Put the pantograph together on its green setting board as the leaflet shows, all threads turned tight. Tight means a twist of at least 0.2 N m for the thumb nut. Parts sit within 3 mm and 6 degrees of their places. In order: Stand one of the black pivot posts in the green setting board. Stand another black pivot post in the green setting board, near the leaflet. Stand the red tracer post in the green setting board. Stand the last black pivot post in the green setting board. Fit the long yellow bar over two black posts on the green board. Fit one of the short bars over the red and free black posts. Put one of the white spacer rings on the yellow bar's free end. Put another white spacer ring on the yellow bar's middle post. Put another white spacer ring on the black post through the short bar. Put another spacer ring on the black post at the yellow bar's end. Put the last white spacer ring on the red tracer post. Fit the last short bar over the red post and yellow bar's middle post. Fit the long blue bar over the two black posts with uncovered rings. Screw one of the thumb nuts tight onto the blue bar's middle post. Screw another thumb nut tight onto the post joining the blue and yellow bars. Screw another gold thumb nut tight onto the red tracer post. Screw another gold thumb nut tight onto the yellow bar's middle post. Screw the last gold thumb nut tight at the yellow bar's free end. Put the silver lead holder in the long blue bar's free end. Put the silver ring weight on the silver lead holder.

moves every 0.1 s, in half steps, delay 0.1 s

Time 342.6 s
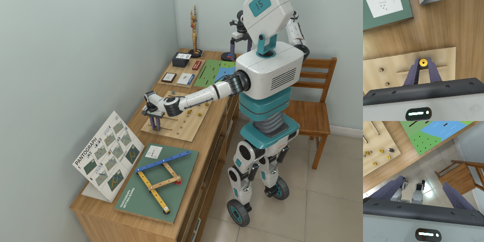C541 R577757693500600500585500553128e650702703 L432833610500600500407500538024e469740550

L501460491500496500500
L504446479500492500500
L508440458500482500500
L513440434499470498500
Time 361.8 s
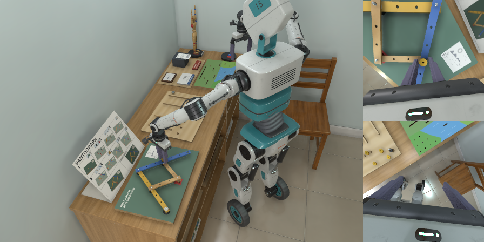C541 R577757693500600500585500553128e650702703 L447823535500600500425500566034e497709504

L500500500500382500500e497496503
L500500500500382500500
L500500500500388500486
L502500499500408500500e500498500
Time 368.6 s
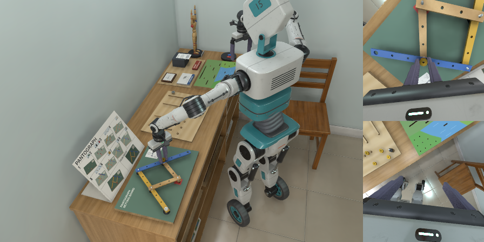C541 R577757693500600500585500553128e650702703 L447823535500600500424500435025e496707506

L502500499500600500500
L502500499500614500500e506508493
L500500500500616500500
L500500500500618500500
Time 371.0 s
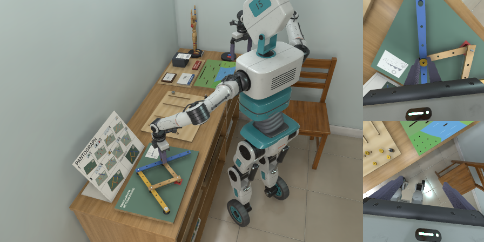C541 R577757693500600500585500553128e650702703 L447823535500600500535500406033e499713501

L499500498500418500500e498502501
L497500499500390500500
L498500501500384500500
L500500500500384500500e497494503
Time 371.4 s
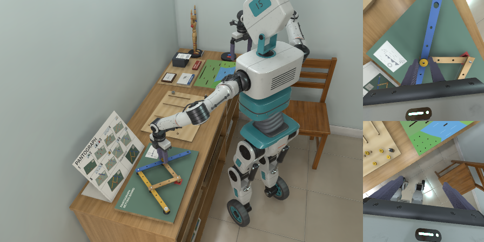C541 R577757693500600500585500553128e650702703 L447823535500600500581500442033e499712502

L502500499500384500500
L502500499500384500500e502498499
L500500500500386500500
L500500500500386500500
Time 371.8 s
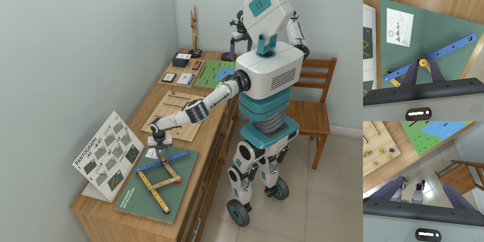C541 R577757693500600500585500553128e650702703 L447823535500600500596500527033e498711503

L500500500501384502500e500498500
L498500501501384502500
L500500500500388500486
L500500500500410500500
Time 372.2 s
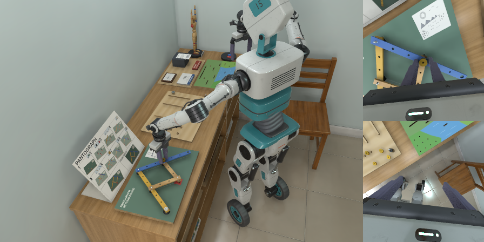C541 R577757693500600500585500553128e650702703 L447823535500600500550500586033e498711503

L500500500500436500500e500500500
L500500500500466500500
L500500500500488500500
L500500500
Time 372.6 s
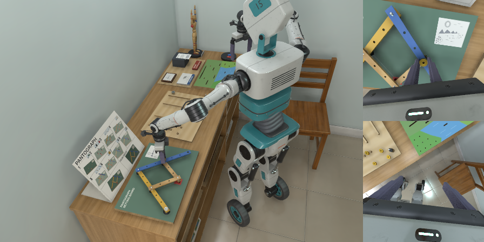C541 R577757693500600500585500553128e650702703 L447824535500600500502500600025e498710503

L500500500500502500492
hold
L500500500500500500500
hold
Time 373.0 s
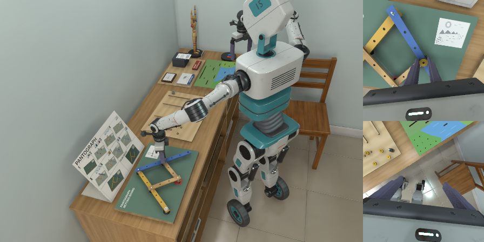C541 R577757693500600500585500553128e650702703 L447824535500600500501500600024e498710503

hold
hold
L500500500500526500500
L500500500500552500500
L500500500500560500504
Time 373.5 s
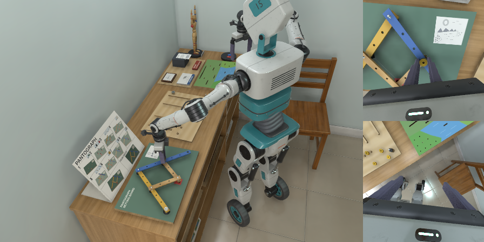C541 R577757693500600500585500553128e650702703 L447824535500600500515500599024e498710503

L500500500500560500500e503506497
L500500500500566500500
L500500500500570500500
L498500501500572500500
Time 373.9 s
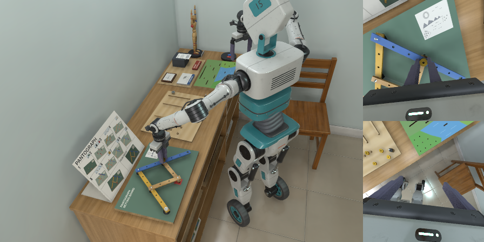C541 R577757693500600500585500553128e650702703 L447824535500600500560500580023e498711503

L498500501500570500500e503506497
L500500500500552500500
L500500500500534500500
L500500500500526500500
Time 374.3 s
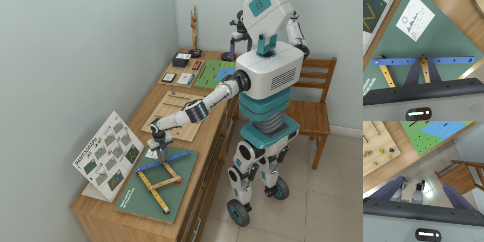C541 R577757693500600500585500553128e650702703 L447824535500600500589500546024e498711503

L498500501500524500500
L498500501500522500500
L500500500500526500500
L500500500501546502500
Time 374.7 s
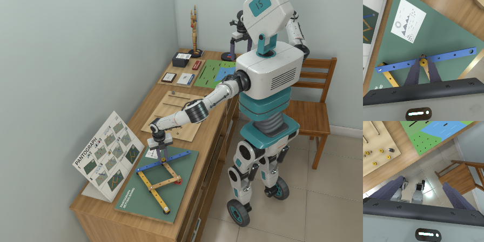C541 R577757693500600500585500553128e650702703 L447824535500600499596500529024e498711503

L500500500501560502500e505506496
L498500501500550500500
L498500501500534500500
L500500500500526500500
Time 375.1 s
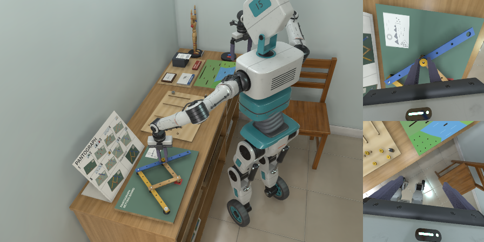C541 R577757693500600500585500553128e650702703 L447824535500600500599500490024e499712502

L500500500500524500500
L500500500500524500500
L500500500500498500500
hold
